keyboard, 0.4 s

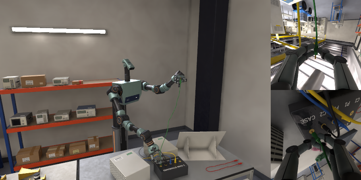R 177 810 1140, 46 84 -28, 89 -42 18, 0, tips 0 -8 144, 12 12 148, -12 -2 142. L 351 186 1262, -22 9 -97, 98 0 -22, 5, tips 0 12 145, 12 -11 146, -12 -11 146. Base. Camera 939, 0 19 98, 100 2 0

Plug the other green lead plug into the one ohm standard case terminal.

R> f1 L> x5
